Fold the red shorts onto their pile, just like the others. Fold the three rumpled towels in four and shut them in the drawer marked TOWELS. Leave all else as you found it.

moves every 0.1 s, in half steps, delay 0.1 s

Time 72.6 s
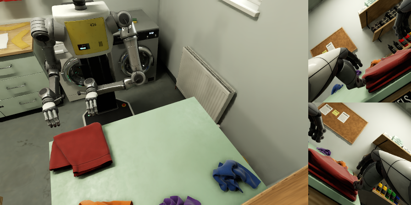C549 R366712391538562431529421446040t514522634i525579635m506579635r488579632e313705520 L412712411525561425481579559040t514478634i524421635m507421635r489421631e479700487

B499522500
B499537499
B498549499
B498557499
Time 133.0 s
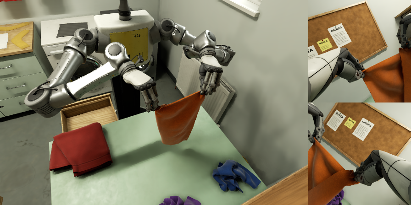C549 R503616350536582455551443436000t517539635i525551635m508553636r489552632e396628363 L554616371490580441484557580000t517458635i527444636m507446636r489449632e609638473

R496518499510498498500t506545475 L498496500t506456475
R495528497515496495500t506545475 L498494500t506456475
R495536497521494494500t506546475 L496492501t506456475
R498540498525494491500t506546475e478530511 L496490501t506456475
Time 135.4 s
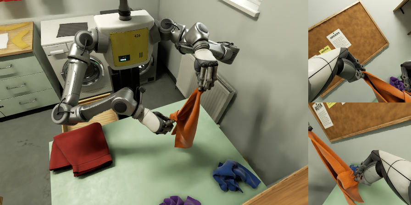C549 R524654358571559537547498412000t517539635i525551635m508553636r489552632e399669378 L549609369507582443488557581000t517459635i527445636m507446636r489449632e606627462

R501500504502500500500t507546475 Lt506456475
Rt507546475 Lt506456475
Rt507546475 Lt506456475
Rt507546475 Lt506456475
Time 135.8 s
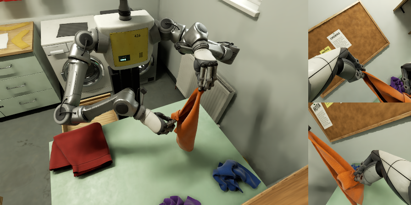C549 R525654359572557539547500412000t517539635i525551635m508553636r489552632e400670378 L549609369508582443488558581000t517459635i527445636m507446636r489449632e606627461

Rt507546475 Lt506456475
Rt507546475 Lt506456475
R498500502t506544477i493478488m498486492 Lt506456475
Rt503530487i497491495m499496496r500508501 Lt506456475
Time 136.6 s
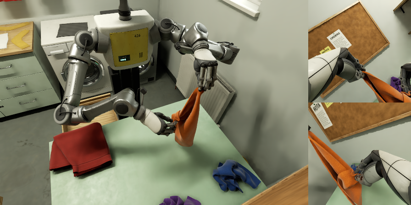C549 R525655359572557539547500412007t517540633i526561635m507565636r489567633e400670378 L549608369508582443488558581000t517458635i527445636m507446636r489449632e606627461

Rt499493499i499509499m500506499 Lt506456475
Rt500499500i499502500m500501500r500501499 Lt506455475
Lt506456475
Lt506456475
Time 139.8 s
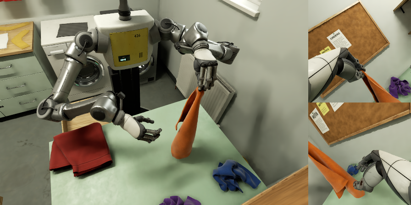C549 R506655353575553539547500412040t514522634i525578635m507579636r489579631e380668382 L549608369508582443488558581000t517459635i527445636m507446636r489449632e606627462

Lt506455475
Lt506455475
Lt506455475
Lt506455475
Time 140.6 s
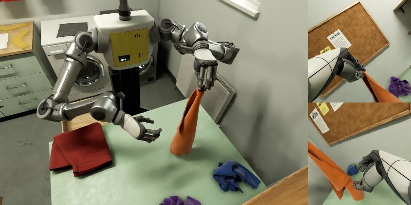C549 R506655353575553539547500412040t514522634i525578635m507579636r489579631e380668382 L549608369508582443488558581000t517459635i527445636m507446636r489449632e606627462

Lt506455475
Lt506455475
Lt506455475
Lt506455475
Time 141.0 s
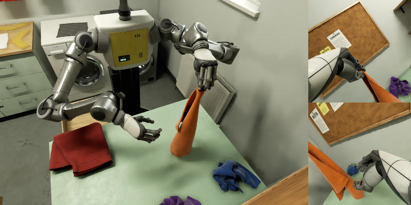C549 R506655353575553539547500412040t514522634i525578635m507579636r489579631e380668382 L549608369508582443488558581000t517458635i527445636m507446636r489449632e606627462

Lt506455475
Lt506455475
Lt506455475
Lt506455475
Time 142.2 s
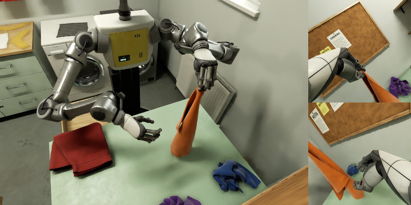C549 R506655353575553539547500412040t514522634i525578635m507579636r489579631e380668382 L549608369508582443488558581000t517458635i527445636m507446636r489449632e606627462

Lt506455475
Lt506455475
Lt506455475
Lt506455475
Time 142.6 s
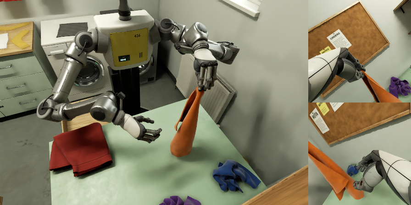C549 R506655353575553539547500412040t514522634i525578635m507579636r489579631e380668382 L549608369508582443488558581000t517458635i527445636m507446636r489449632e606627462

Lt506455475
Lt506455475
Lt506455475
Lt506455475
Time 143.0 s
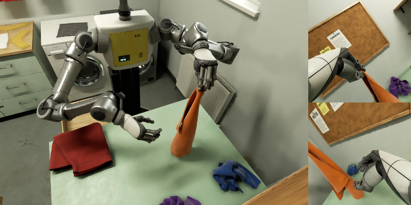C549 R506655353575553539547500412040t514522634i525578635m507579636r489579631e380668382 L549608369508582443488558581000t517459635i527445636m507446636r489449632e606627462

Lt506455475
Lt506455475
Rt500501500i500499500m500498500r500498500 Lt506455475
R500498502500498500500t501504501i500495500m500495500r500495500 L498496502500504500500t506455475
R500500502 L500496502500510500500t506455475
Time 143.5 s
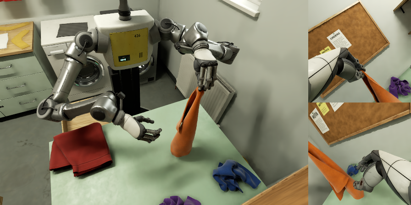C549 R506655353575553539547500412039t514523634i525578635m507578636r489579631e380668382 L549608369508582443489558581000t517459635i527445636m507446636r489449632e606627462

R502500502502498500500t501504500 L502496502500514500500t506455475
R502502502502498500500t501507498i500496499m500497499 L502496502500518500500t506455475
R502500502500496498500t500501500i500499500m500499500 L502494500500520500500t506455475
R502502502500496498500i500501500 L504494499500522500500t506456475
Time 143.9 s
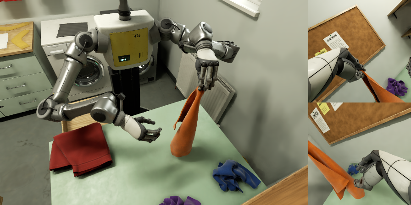C549 R506655353574553541548500412027t515529633i525572635m507573635r489575631e380667382 L549608369502582443498557582000t517458635i527445636m507446636r489449632e608627465

R502502500500496500500 L504492499500524500500t506456475
R502502500500496500500i500501500m500501500 L504494499498524500500t506456475
R502500502500496500500 L504492499498524502500t506456475
R502502502500496498500 L504494499500524502500t506456475
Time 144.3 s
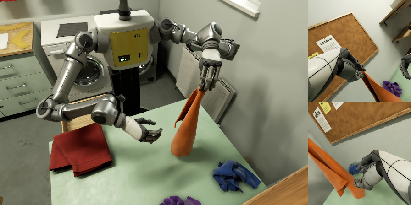C549 R507656353573552544551500414030t515527635i525574635m507574635r489574631e380667381 L550607368492582443511557581000t517458635i527445636m507446636r489449632e610627470

R502502502500496498500 L502494498500524500500t506456475
R502502502500496500500 L502494498500524500500t506456475
R502500500502496500500 L504494497500524500500t506456475
R502500500502496500500 L504494499500524500500t506456475
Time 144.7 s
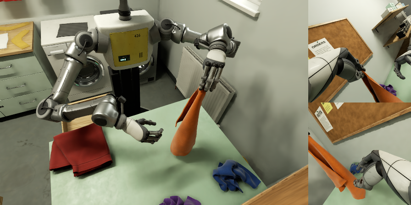C549 R508656353572552546553500415031t515527635i525574635m507574635r489574631e380666381 L550606367484582445523557579000t517458635i527445636m507446636r489449632e612625474

R502502500500496500500 L504494499500524500500t506456475
R502502502500496500500 L502492498498524500500t506456475
R502502502500496498500 L502492498498524500500t506456475
R502500502500496498500 L502494498500524502500t506456475
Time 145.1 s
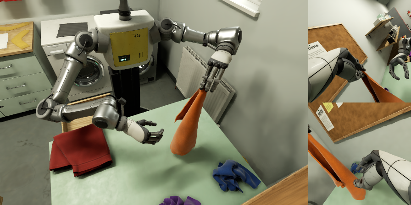C549 R509657353571551548556500417031t515527635i525574635m507574635r489574631e381665380 L551605366473582449538557572000t517458635i527445636m507446636r489449632e612622476

R502502500500496500500 L504494497500522502500t506456475
R502502500500496500500 L502492498500522500500t506456475
R502502502500496500500 L502492498500524500500t506456475
R502500502500496498500 L502494498500524500500t506456475
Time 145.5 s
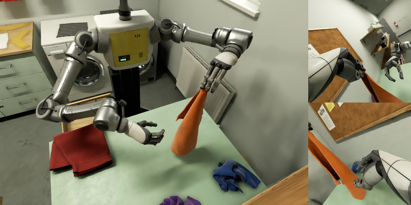C549 R509658352570551551559500419031t515527635i525574635m507574635r489574631e381664380 L551604366465582454550558565000t517458635i527445636m507446636r489449632e612621475

R502500500502496498500 L502494498500522500500t506456475
R502500500 L500494498500522500500t506456475
R502500502500498500500 L500494498500518500500t506456475
L500496498500512500500t506456475
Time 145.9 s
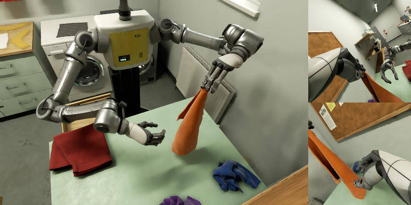C549 R510658352569550553561500420031t515527635i525574635m507574635r489574631e382664379 L551604365458581460559558556000t517458635i527445636m507446636r489449632e610623470

R498498502500498500500 L498496502500506500500t506456475
R498498502 L498496502t506456475m498514492
Lt506456475
L498498502t506456475
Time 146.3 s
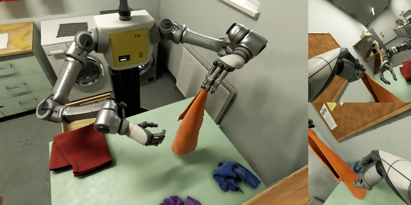C549 R510658352568550553562500421031t515527635i525574635m507574635r489574631e382664379 L551603365456582462561558554000t517458635i527445636m507446636r489449632e609623467

Lt506456475
Lt506456475
Lt506456475
Lt506456475
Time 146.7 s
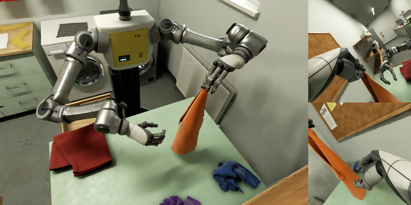C549 R510659352568550553561500421031t515527635i525574635m507574635r489574631e382664379 L551603365456582462561558554000t517458635i527445636m507446636r489449632e609623467

Lt506456475
Lt506456475
Lt506456475
Lt506456475
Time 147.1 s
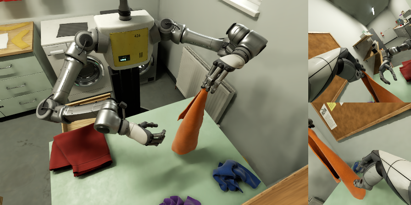C549 R510659352568550553561500421031t515527635i525574635m507574635r489574631e382664379 L551603365456582462561558554000t517458635i527445636m507446636r489449632e609623467

Lt506456475
Lt506456475
Lt506456475
Lt506456475
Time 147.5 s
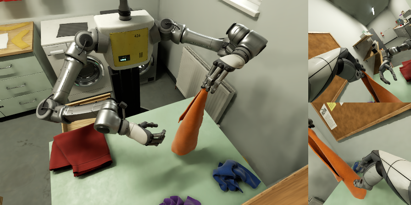C549 R510659352568550553561500421031t515527635i525574635m507574635r489574631e382664379 L551603365456582462561558554000t517458635i527445636m507446636r489449632e609623467

Lt506456475
Lt506456475
Lt506456475
Lt506456475
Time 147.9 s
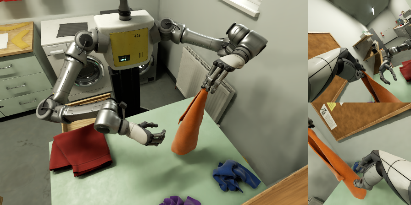C549 R510659352568550553561500421031t515527635i525574635m507574635r489574631e382664379 L551603365456582462561558554000t517458635i527445636m507446636r489449632e609623467

Lt506456475
Lt506456475
Lt506456475
Lt506456475
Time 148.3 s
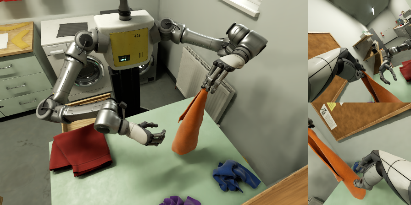C549 R510659352568550553561500421031t515527635i525574635m507574635r489574631e382664379 L551603365456582462561558554000t517458635i527445636m507446636r489449632e609623467

Lt506456475
Lt506456475
Lt506456475
Lt506456475
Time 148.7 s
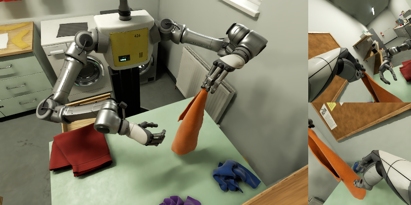C549 R510659352568550553561500421031t515527635i525574635m507574635r489574631e382664379 L551603365456582462561558554000t517458635i527445636m507446636r489449632e609623467

Lt506456475
Lt506456475
Lt506456475
Lt506456475
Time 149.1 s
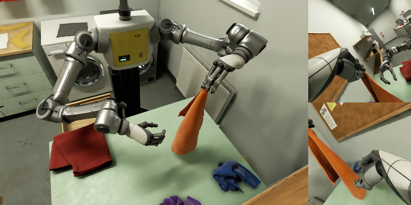C549 R510659352568550553561500421031t515527635i525574635m507574635r489574631e382664379 L551603365456582462561558554000t517458635i527445636m507446636r489449632e609623467

Lt506456475
Lt506456475
Lt506456475
Lt506456475
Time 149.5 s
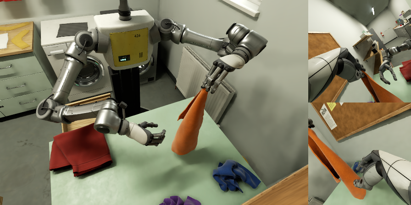C549 R510659352568550553561500421031t515527635i525574635m507574635r489574631e382664379 L551603365456582462561558554000t517458635i527445636m507446636r489449632e609623467

Lt506456475
Lt506456475
Lt506456475
Lt506456475
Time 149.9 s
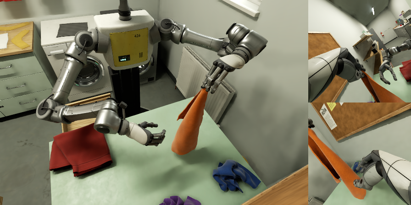C549 R510659352568550553561500421031t515527635i525574635m507574635r489574631e382664379 L551603365456582462561558554000t517458635i527445636m507446636r489449632e609623467

Lt506456475
Lt506456475
Lt506456475
Lt506456475
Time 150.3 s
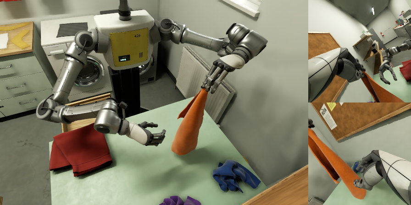C549 R510659352568550553561500421031t515527635i525574635m507574635r489574631e382664379 L551603365456582462561558554000t517458635i527445636m507446636r489449632e609623467

Lt506456475
Lt506456475
Lt506456475
Lt506456475
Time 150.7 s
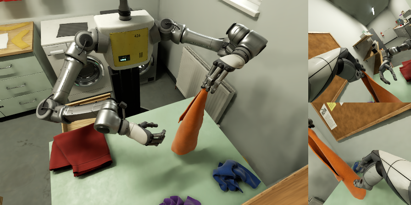C549 R510659352568550553561500421031t515527635i525574635m507574635r489574631e382664379 L551603365456582462561558554000t517458635i527445636m507446636r489449632e609623467

Lt506456475
Lt506456475
Lt506456475
Lt506456475
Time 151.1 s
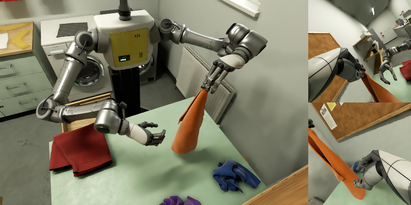C549 R510659352568550553561500421031t515527635i525574635m507574635r489574631e382664379 L551603365456582462561558554000t517458635i527445636m507446636r489449632e609623467

Lt506456475
Lt506456475
Lt506456475
Lt506456475
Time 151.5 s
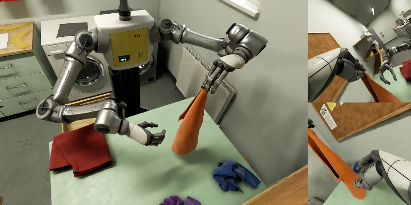C549 R510659352568550553561500421031t515527635i525574635m507574635r489574631e382664379 L551603365456582462561558554000t517458635i527445636m507446636r489449632e609623467

Lt506456475
Lt506456475
Lt506456475
Lt506456475
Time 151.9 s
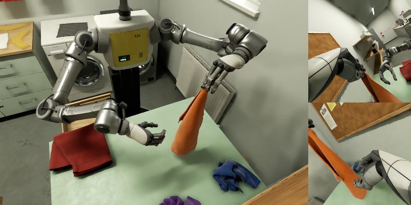C549 R510659352568550553561500421031t515527635i525574635m507574635r489574631e382664379 L551603365456582462561558554000t517458635i527445636m507446636r489449632e609623467

Lt506456475
Lt506456475
Lt506456475
Lt506456475
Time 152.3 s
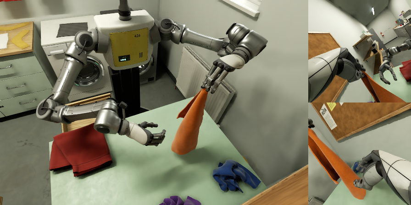C549 R510659352568550553561500421031t515527635i525574635m507574635r489574631e382664379 L551603365456582462561558554000t517458635i527445636m507446636r489449632e609623467

Lt506456475
Lt506456475
Lt506456475
Lt506456475
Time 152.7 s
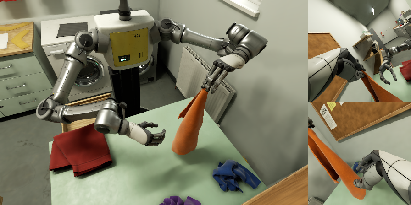C549 R510659352568550553561500421031t515527635i525574635m507574635r489574631e382664379 L551603365456582462561558554000t517458635i527445636m507446636r489449632e609623467

Lt506456475
Lt506456475
Lt506456475
Lt506456475
